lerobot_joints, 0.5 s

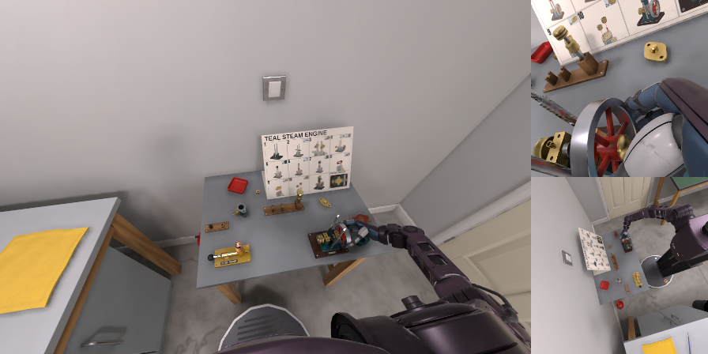R joints -5 50 -5 58 125 -66 -19, 354 -354 67, -8 91 -40, 94 -6 -32, 81, tips 12 -9 103, 16 89 104, 3 87 106, -11 84 102, -23 82 89. Torso joints 751. Base. Camera 127 -18 710, 65 -11 -75, -17 -99 0
{"j1.pos": -5.3, "j2.pos": 50.2, "j3.pos": -5.3, "j4.pos": 57.9, "j5.pos": 124.9, "j6.pos": -66.1, "j7.pos": -19.0, "grip.pos": 100, "thumb_x.pos": 12.0, "thumb_y.pos": -9.4, "thumb_z.pos": 103.5, "index_x.pos": 16.3, "index_y.pos": 88.7, "index_z.pos": 104.3, "middle_x.pos": 3.0, "middle_y.pos": 87.1, "middle_z.pos": 105.7, "ring_x.pos": -10.6, "ring_y.pos": 83.6, "ring_z.pos": 102.1, "little_x.pos": -23.2, "little_y.pos": 82.0, "little_z.pos": 88.9, "t1.pos": 750.9, "forward.pos": 0.0, "left.pos": 0.0, "turn_left.pos": 0.0}

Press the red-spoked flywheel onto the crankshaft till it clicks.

{"j1.pos": -4.7, "j2.pos": 50.1, "j3.pos": -5.3, "j4.pos": 56.6, "j5.pos": 125.0, "j6.pos": -67.1, "j7.pos": -19.5, "grip.pos": 87, "thumb_x.pos": 14.4, "thumb_y.pos": 22.8, "thumb_z.pos": 106.6, "index_x.pos": 15.2, "index_y.pos": 65.9, "index_z.pos": 108.2, "middle_x.pos": 4.7, "middle_y.pos": 71.9, "middle_z.pos": 106.3, "ring_x.pos": -10.5, "ring_y.pos": 83.5, "ring_z.pos": 102.2, "little_x.pos": -23.7, "little_y.pos": 83.6, "little_z.pos": 88.1, "t1.pos": 750.9, "forward.pos": 0.0, "left.pos": 0.1, "turn_left.pos": 0.0}
